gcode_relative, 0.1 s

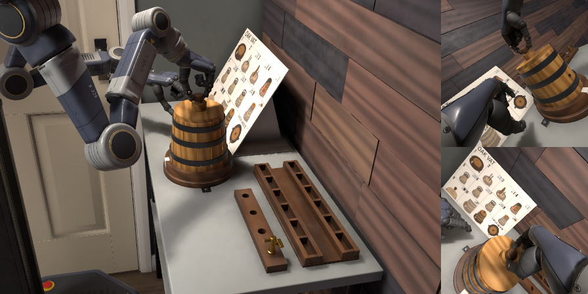R 442 -42 219, 6 2 -100, 96 26 6, 14, tips 15 26 124, 15 67 125, 7 44 67, -10 40 59, -22 40 54. L 415 109 117, 47 -33 -82, -67 47 -58, 37, tips 15 -11 125, 15 -83 125, 6 -43 74, -10 -40 66, -22 -39 60. Base. Camera 236 -1140 703, 21 84 -50, 97 -22 3

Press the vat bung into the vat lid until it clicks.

T1 G91 G1 X0.0 Y0.0 Z0.0 A0.0 B0.0 C0.0 S15.3
T2 G91 G1 X0.0 Y0.0 Z0.0 A0.0 B0.0 C0.0 S37.4
